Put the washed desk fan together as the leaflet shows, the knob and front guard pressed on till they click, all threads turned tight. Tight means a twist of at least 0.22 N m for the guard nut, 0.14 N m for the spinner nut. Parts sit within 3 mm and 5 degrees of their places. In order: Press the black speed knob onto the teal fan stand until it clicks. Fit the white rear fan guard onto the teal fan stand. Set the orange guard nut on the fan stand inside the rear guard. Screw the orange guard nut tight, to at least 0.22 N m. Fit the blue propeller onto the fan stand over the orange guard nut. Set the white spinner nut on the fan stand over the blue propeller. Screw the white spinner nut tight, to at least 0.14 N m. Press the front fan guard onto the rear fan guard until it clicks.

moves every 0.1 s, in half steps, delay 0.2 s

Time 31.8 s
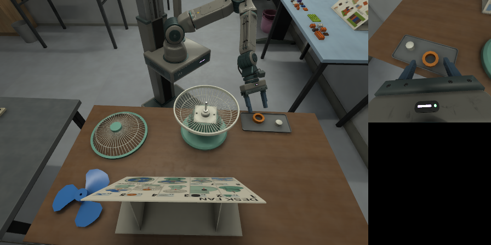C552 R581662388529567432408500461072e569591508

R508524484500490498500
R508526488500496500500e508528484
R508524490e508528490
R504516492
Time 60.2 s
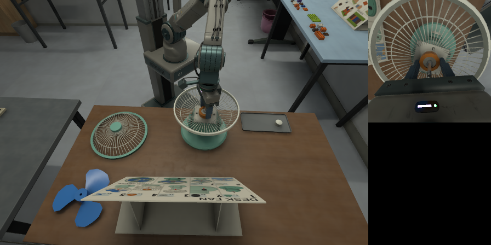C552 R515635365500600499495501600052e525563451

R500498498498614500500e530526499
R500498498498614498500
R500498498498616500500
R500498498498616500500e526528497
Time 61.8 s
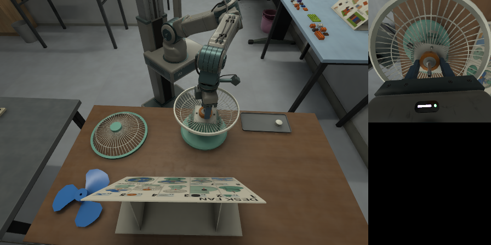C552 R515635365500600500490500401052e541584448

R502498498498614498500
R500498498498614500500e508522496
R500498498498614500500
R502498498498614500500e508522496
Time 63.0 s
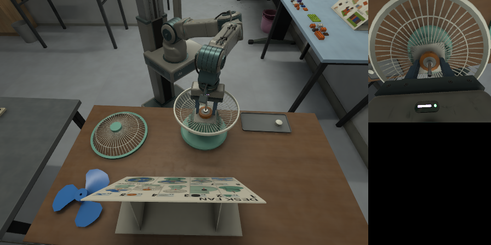C552 R515635365500600500402500518066e544592446

hold
R498500500498478500500
R498500500500438500500e498494502
R500500502500408500500
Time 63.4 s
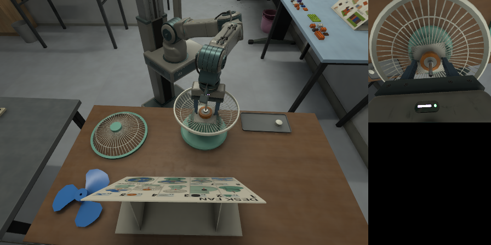C552 R515635364500600499401500512066e544591447

R500500500502398500500e494486502
R500498502500398500500
R498500500500398500500e494484504
R500500500500396500500
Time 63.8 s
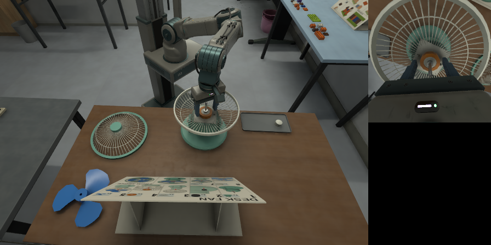C552 R515635365501600500421500438066e543588447

R500500500500396502500e494484502
R500498500500396502500
R500500500502398502500
R500500500502398500500e490480502
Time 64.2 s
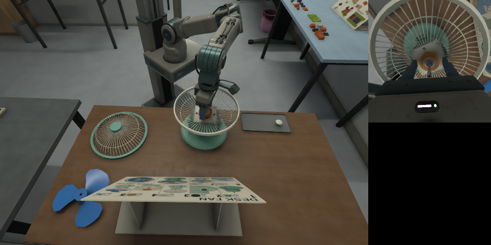C552 R515635365500600499476499403066e541584448

R498500500500398500500
R500500500500396500500e490480506
R500500500502396500500
R500500500502420500500
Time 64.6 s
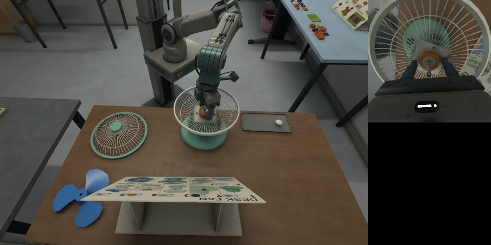C552 R515635365500600499556500417066e539579449

R500498500500460500500
hold
hold
R500500502500500500500
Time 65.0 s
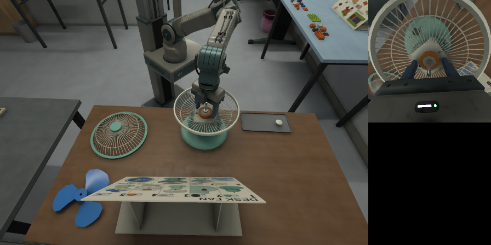C552 R515635365500600500576500436066e537577450

hold
hold
R500500500500500500497
hold
R500500500500500500497
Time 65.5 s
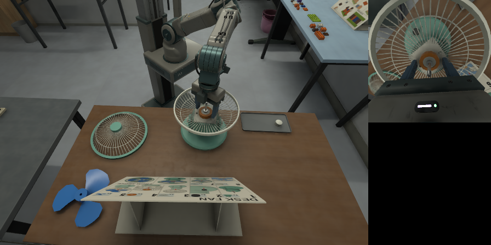C552 R515635365500600499577500436065e537577450

hold
R500500500500500500497
hold
R500500500500500500497
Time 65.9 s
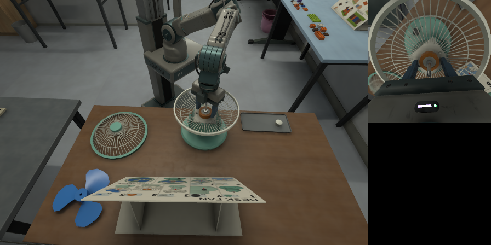C552 R515635365500600499577500436057e537577450

hold
R500500500500500500497
hold
R500500498500500500497
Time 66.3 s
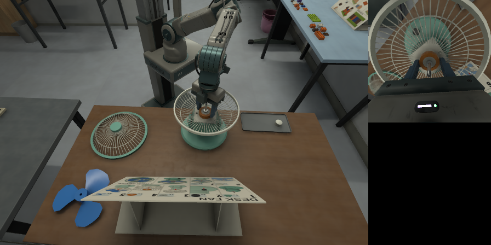C552 R515635365500600500577500436052e537577450

hold
R500500498500500500497
R500500498500500500497
R500500498500500500497
R500500498500500500497
R500500498500500500497
R500500498500522500497e506510498
R500500498500560500497
R502500498498588500500e514524496
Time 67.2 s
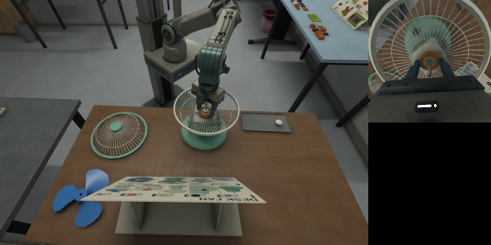C552 R515635365500600500573500432052e538577450

R502498498498600500500
R502498498498600500500
R500498498498600500500e512522496
R502498498498600500500
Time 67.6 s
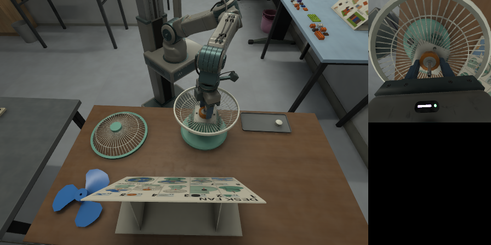C552 R515635365500600500515500401052e540582449

R502498498498600500500
R502498498498600500500e508522496
R500498498498602500500
R498500500498604500500
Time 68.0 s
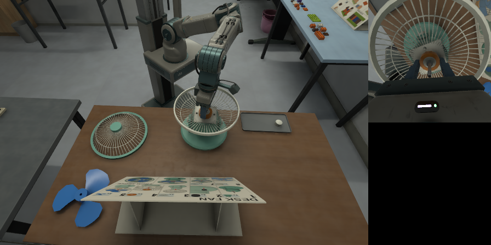C552 R515635365500600500447500415053e542586448

R498500500498604500500e508520496
R500500500500580500500
R500500500500542500500
R500500502
